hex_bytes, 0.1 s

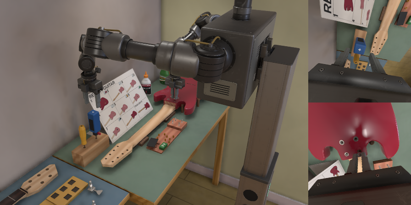R 114 845 1561, -1 100 0, 85 1 -52, 13. L -297 678 1197, 0 100 0, 85 0 -52, 60. Base. Camera 951, -1 49 87, 100 1 0

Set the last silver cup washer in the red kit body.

8017FF847800800800FEF80080080080080080074C800800800
